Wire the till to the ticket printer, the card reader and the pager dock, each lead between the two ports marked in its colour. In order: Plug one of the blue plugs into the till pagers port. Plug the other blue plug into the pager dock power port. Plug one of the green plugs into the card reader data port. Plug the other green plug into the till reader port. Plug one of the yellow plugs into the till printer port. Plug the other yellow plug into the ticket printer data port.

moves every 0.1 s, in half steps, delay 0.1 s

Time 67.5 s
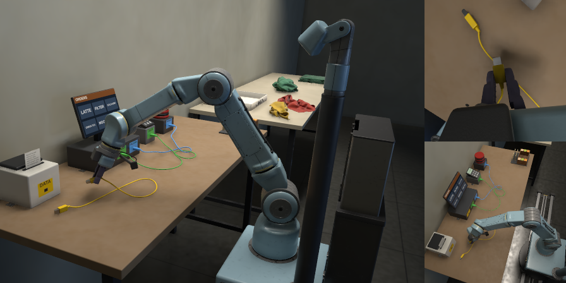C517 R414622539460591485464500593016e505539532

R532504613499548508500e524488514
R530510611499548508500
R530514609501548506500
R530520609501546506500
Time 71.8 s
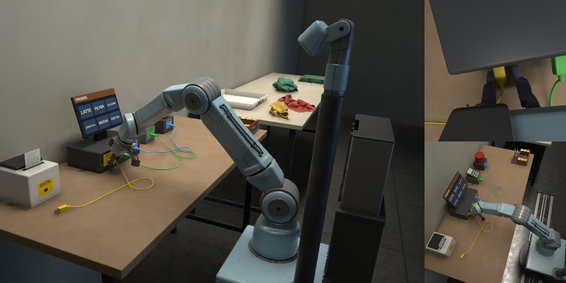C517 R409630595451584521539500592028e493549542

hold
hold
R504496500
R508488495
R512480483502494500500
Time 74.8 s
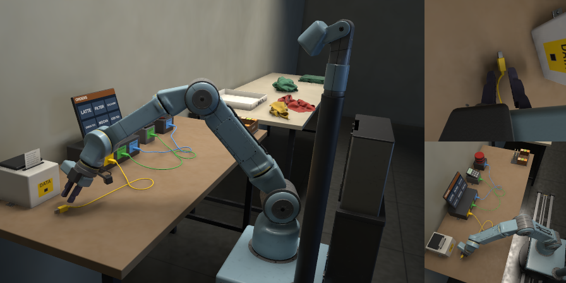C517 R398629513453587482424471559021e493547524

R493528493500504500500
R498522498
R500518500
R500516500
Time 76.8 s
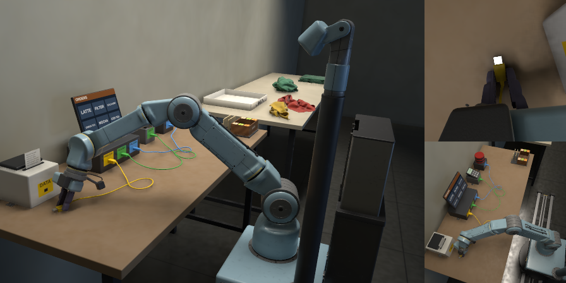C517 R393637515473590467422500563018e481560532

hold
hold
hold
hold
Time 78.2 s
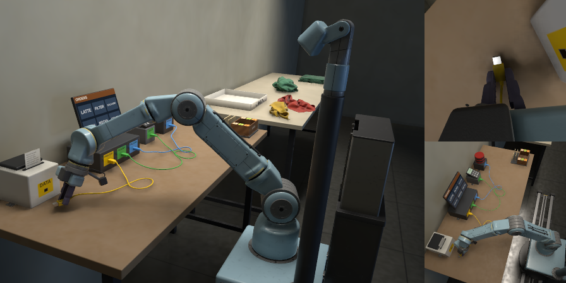C517 R394631516467591473437500577016e486554528

R509486507500554500500
R509490507500556502500
R505492508500556502500
R497498510500558500500
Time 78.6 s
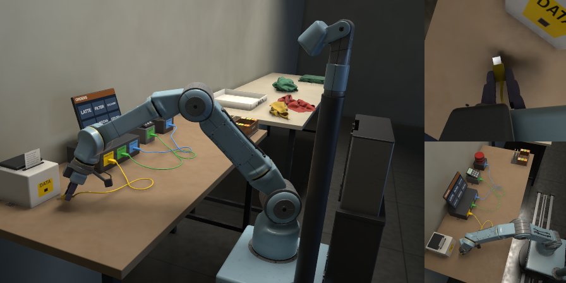C517 R395628517458590488474500596016e491549518

R493504511500556500500
R487508511500556500500e491520431
R481512514502556500500
R481512512502550502500
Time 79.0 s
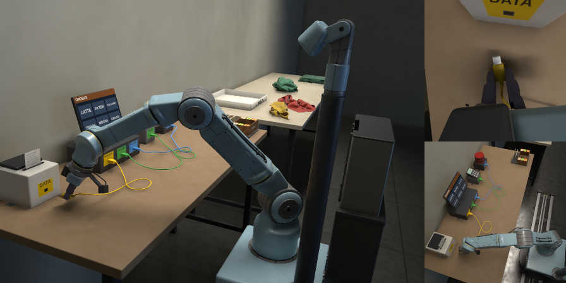C517 R393629520456590504511501599016e490551508

R485510512500540502500
R491506507500528500500
R494506505500518500500
R498502502500508500500
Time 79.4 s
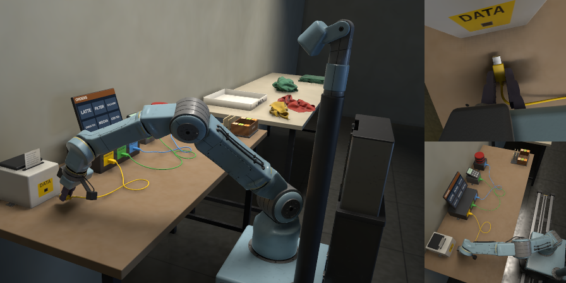C517 R390631522458589517539500592016e486558497

hold
hold
hold
R494498501
R486494501
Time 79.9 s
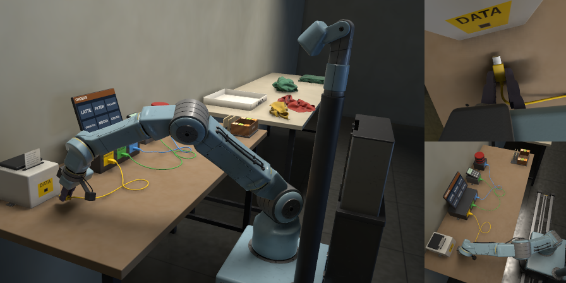C517 R390631522459589517539500592016e486559497

R478492502500502500500
R472490505
R472490505
R476492505
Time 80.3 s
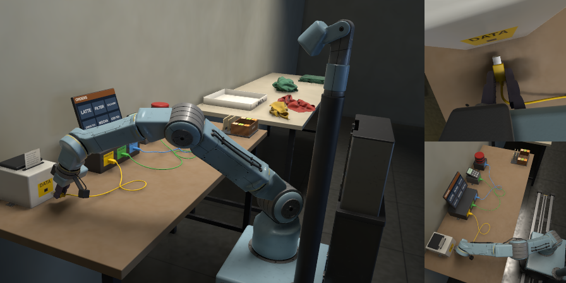C517 R385630523459589518540500592016e483561497

R481496506
R483500508
R483498506
R485500506
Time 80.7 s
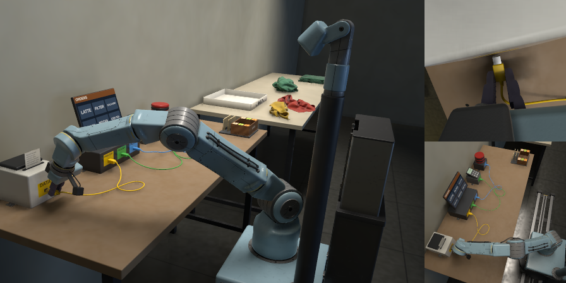C517 R380628524459589518540500592016e479565500

R487502507
R488500503
hold
hold
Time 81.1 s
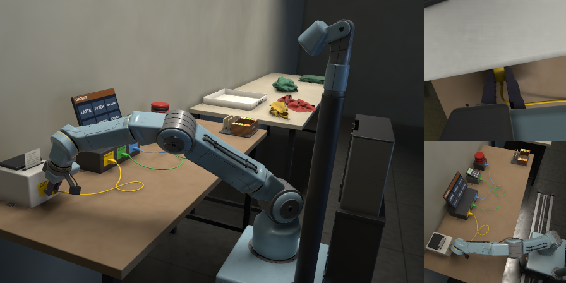C517 R379629525460590518540500591016e478567501

R490500503
R483500506
R479500508
R477500508
hold
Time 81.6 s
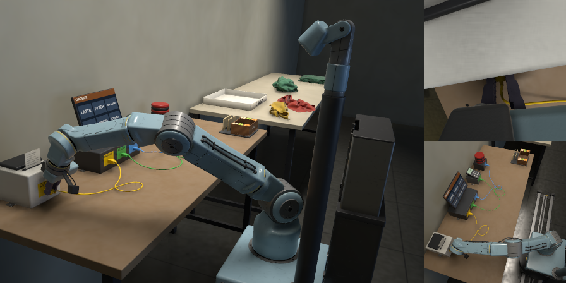C517 R377629526461590518541500591016e476569502

R481500506
hold
hold
R490500503
R498500498503498506512
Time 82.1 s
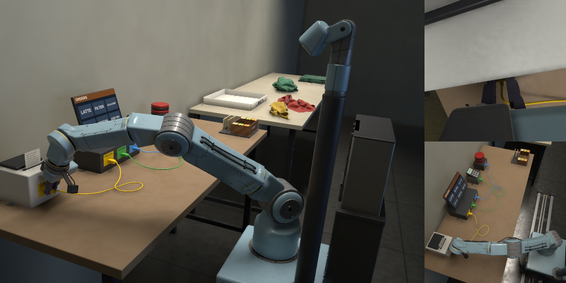C517 R377629526461590518541500591016e476570502

R500500498
hold
hold
R502500500
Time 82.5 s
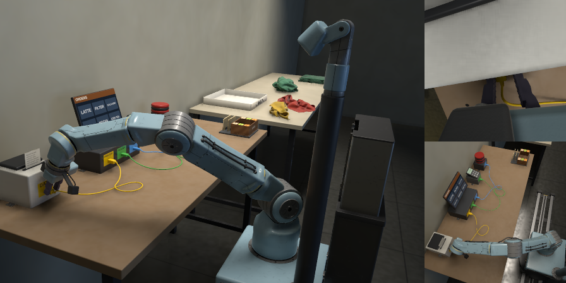C517 R377629525459589518540500592028e477568501

hold
hold
hold
R500494498
R504488496
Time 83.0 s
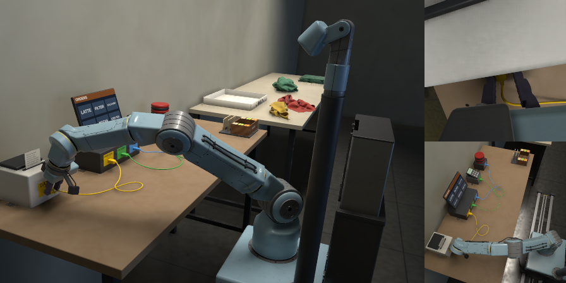C517 R377628525459589518540500592028e477568501

R509476493
R517466490
R529454487
R540444482
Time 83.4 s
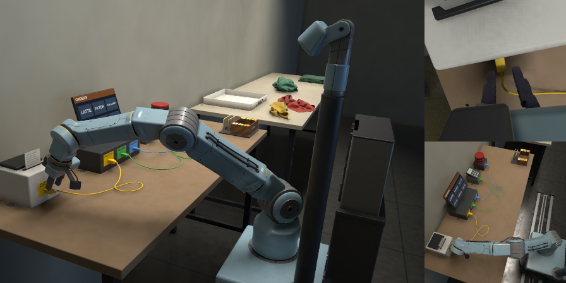C517 R380622524459589518540500592028e480565500

R552440478
R558440478
R554446480
R544458483
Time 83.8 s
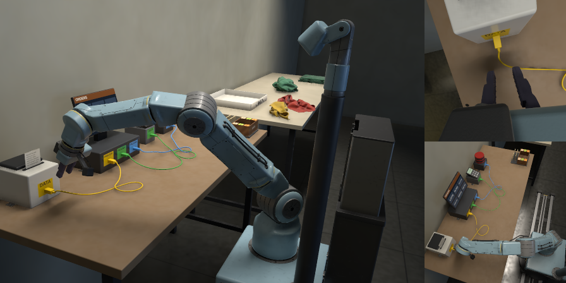C517 R393608518458589518540500592028e494551496

R531470489
R519482492
R508494495
R502496498
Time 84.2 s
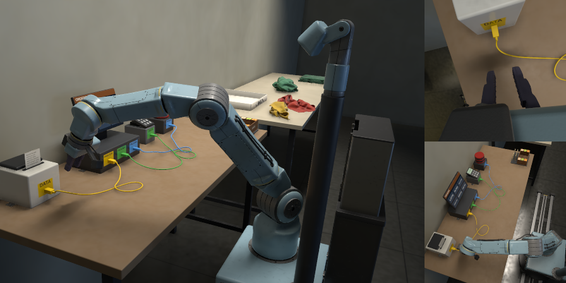C517 R398604516459589518540500591028e499547496

hold
R500500500
hold
hold
